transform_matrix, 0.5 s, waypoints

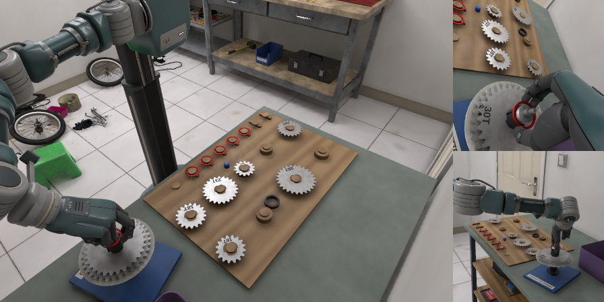R 428 -588 140, 2 2 -100, 66 75 3, 36, tips 15 22 124, 24 74 125, 7 73 125, -10 42 56, -22 41 51. Base. Camera 815 -719 653, -42 61 -67, 84 55 -4
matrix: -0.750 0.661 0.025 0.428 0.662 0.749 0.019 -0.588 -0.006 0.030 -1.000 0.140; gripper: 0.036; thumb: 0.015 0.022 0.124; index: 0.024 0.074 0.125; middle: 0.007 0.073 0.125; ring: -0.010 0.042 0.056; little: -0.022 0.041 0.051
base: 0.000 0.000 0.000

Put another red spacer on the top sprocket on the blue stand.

matrix: -0.750 0.661 0.024 0.428 0.662 0.750 0.018 -0.588 -0.006 0.029 -1.000 0.127; gripper: 0.022; thumb: 0.016 0.034 0.121; index: 0.023 0.067 0.125; middle: 0.006 0.067 0.124; little: -0.021 0.041 0.051
